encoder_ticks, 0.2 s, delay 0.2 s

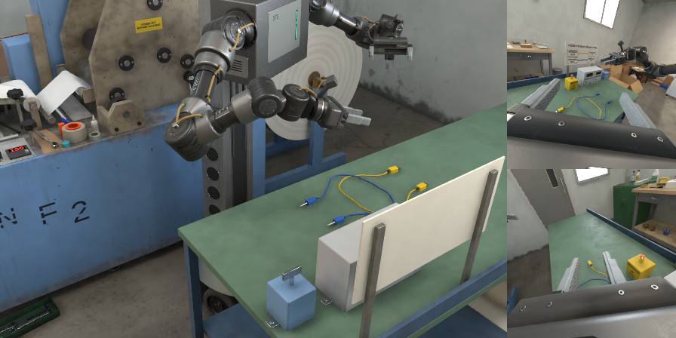R joints 23 58 -4 123 -53 -2 -104, 540 -288 304, 65 70 -31, 74 -68 2, 42. L joints 34 54 -29 134 -33 1 -107, 463 127 338, 36 -93 -7, -93 -36 -4, 110. Torso joints 758. Base. Camera 1000 -1526 912, -47 72 -51, 84 54 0
2315,2708,2006,3445,1448,2030,864,42,2430,2659,1719,3567,1678,2060,831,110,758,0,0,2048

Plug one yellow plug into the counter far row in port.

2457,2553,1801,3257,1379,2007,691,42,2429,2659,1720,3567,1679,2061,830,110,758,0,0,2048
